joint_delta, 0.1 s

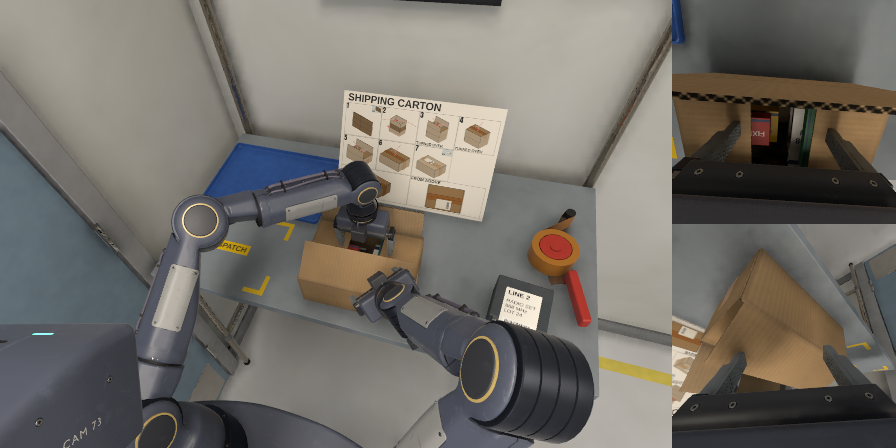R joints 0 23 11 127 35 -3 94, 462 -84 1008, 52 40 -75, -74 65 -17, 99. L joints -7 69 40 58 -56 80 49, 582 -24 973, 1 0 -100, 1 -100 0, 110. Torso joints 570. Base. Camera 35 -226 1832, 54 27 -79, 32 -94 -10

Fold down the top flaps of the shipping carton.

R564556556477472468490501 L494487503494510518494500 B500500500
